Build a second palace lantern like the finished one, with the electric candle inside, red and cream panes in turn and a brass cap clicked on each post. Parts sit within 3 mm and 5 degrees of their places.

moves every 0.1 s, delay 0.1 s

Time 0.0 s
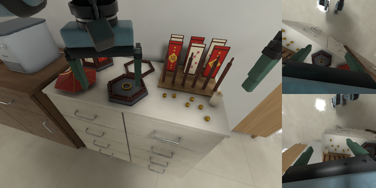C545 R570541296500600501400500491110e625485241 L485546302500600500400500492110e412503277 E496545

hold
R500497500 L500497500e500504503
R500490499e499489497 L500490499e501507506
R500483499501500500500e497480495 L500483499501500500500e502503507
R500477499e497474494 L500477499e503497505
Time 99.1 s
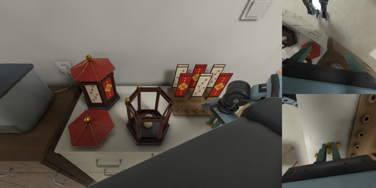C546 R586626324501600500473500596016e639541279 L428552258500600500408500461110e367521216 E477546

R487451498
R479454497
R471458496
R464465495
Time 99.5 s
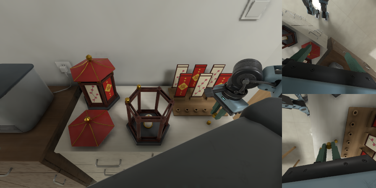C546 R578605323501600500473500596016e640540277 L428552259500600500408500461110e367521216 E477546

R459471493
R454477493
R452482493
R451485492
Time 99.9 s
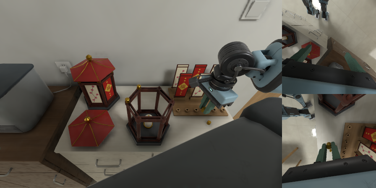C546 R560593320501600500473500596016e633543291 L428552258500600500408500461110e367521216 E477546

R451485492500500501500e463504545
R450486492e458501544
R450488492e453500541
R450490492e449500537
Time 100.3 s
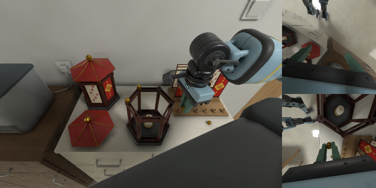C546 R538586316500600500473500596016e617545311 L428552258500600500408500461110e367521216 E477546

R450491492e447498533
R450492492e445497528
R449492492
R449493492e447489517
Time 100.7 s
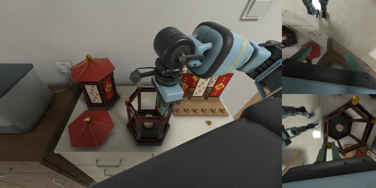C546 R516582312500600500473500596016e593545325 L428552258500600500408500461110e368521216 E477546

R454498492e453485511
R470508495e472494505
R487516498
R498514500
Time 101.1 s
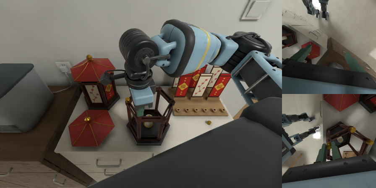C546 R500584310500600500473500596016e573541331 L428552258500600500408500461110e368521216 E477546

R501506500
hold
hold
hold
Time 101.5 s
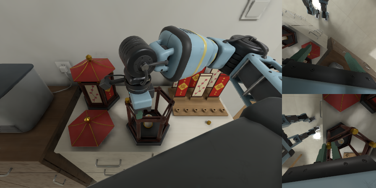C546 R499587309499600500473500596016e573543331 L428552258500600500408500461110e367521216 E477546

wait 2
R500502500
R500504499
R500505499
R500505500
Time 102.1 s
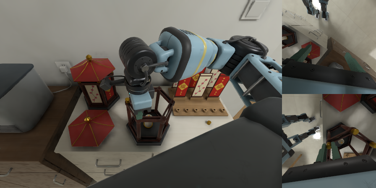C546 R499587309499600500473500596016e573543331 L428552258500600500408500461110e367521216 E477546

R500505500
R500504500
R500504500
R500505500
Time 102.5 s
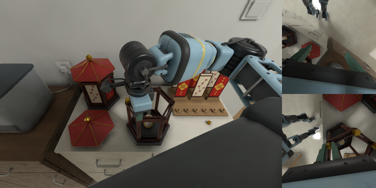C546 R499589309499600500473500596016e573545331 L428552258500600500408500461110e367521216 E477546

R500505500
R500505500
R500507500
R501509500
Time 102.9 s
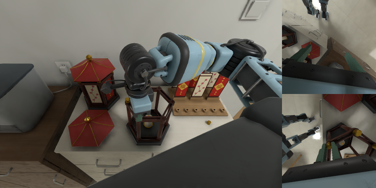C546 R499590310499600501473499596016e573545331 L428552259500600500408500461110e367521216 E477546

hold
hold
hold
R500504500
R500500500499500500515
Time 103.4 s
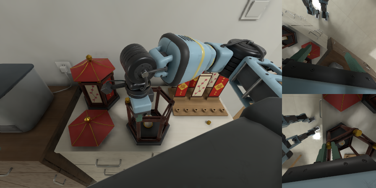C546 R499591310499600501473499596016e573546331 L428552259500600500408500461110e367521217 E477546

R500500500500500500500
hold
R500499500
R501497500
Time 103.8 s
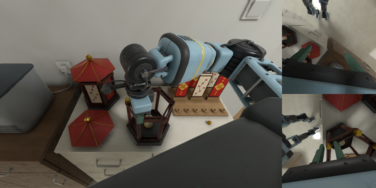C546 R499591309499600500473499596031e573545331 L428552258500600500408500461110e367521216 E477546

R504487501500501500500
R510478502500502500500
R527484504500503500500
R544495507499504500500
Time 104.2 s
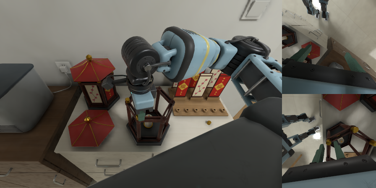C546 R501585310499600501475499597031e575543330 L428552258500600500408500461110e368521216 E477546

R552502508499503500500
R552504509500503500503
R551507509500504499500e555501473
R551510509500504499500e553501468
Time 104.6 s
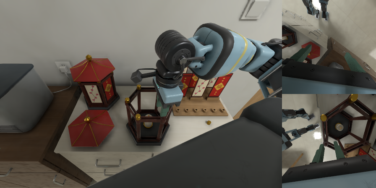C546 R522585313499600500480499598034e598544323 L428552258500600500408500461110e367521216 E477546

R549514510500503500500e550503463
R548518511500503500500
R546522512500503499500
R544526513500503499500
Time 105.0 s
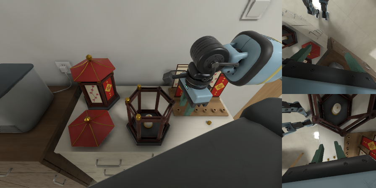C546 R544591318499600500485500599034e620544307 L428552258500600500408500461110e367521216 E477546

R541528514500504500500
R540531514500504500500
R539534514500503499500
R537534514500503499500
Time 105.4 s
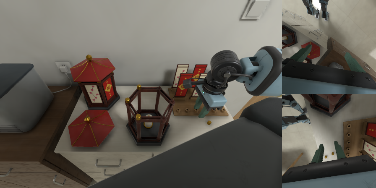C546 R563603324500600500490500600034e633545292 L428552258500600500408500461110e367521216 E477546

R536535514500503500500
R536535513501503500500
R537535513501503499500
R535534513500503499500
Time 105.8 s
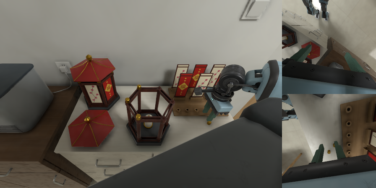C546 R579619330500600499495501600034e637544284 L428552258500600500408500461110e367521216 E477546

R525531510500503500500
R515527506
R507516503
R502505501
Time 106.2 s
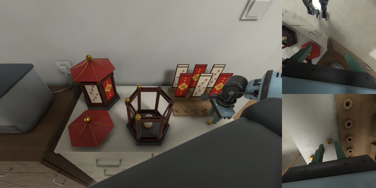C546 R590633334501600499498501600034e637544283 L428552258500600500408500461110e367521216 E477546

hold
hold
hold
R499509499
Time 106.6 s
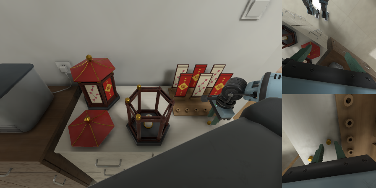C546 R591634335501600499498501600034e637545284 L428552258500600500408500461110e367521216 E477546

R498516499501501500500
R499515500
R500510500
R500506500
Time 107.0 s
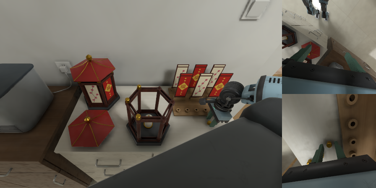C546 R591639334501600500499500600034e636546285 L428552258500600500408500461110e367521216 E477546

hold
hold
R500499500500500500465
hold
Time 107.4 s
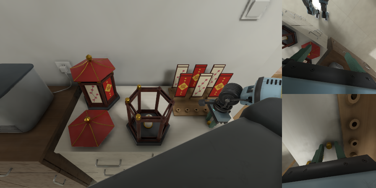C546 R591640334501600500499500600034e636546286 L428552258500600500408500461110e367521216 E477546

R500500500
hold
R500498500
R500487500
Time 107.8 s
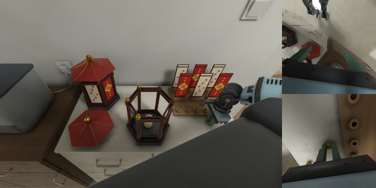C546 R591640334501600500499500600017e636546286 L428552258500600500408500461110e367521216 E477546

R499473500
R498460500
R497452500
R492450502e505495491
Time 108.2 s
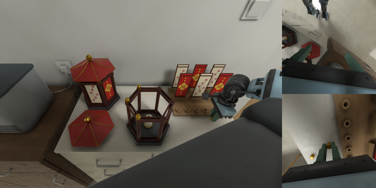C546 R590627334501600501499499600017e638543282 L428552258500600500408500461110e367521216 E477546

R485451504e501501500
R477456506
R469461507
R462468508
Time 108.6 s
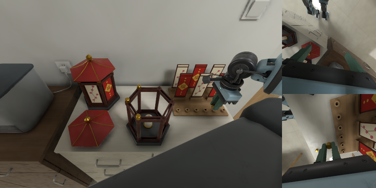C546 R582606336501600501499499600017e638542282 L428552258500600500408500461110e367521216 E477546

R457474509
R454480510
R452484511
R450486511
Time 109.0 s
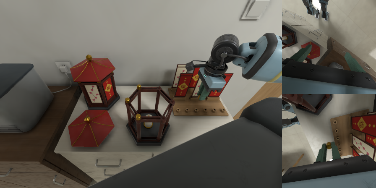C546 R563595340501600500499500600017e630545296 L428552258500600500408500461110e367521216 E477546

R450486511
R451487510e463498534
R451487510e461495532
R451486510
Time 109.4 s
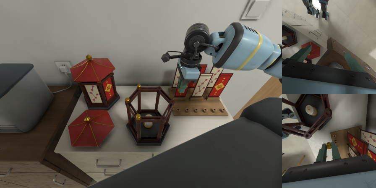C546 R541589344501600500500500600017e614546313 L428552258500600500408500461110e367521216 E477546

R454489510
R464495508
R477503505
R489504502
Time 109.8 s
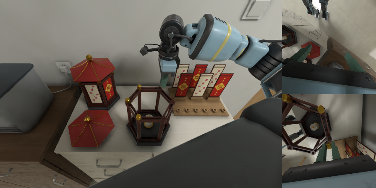C546 R524586347501600500500500600017e597544324 L428552258500600500408500461110e368521216 E477546

R496502501
hold
hold
hold
R500501500
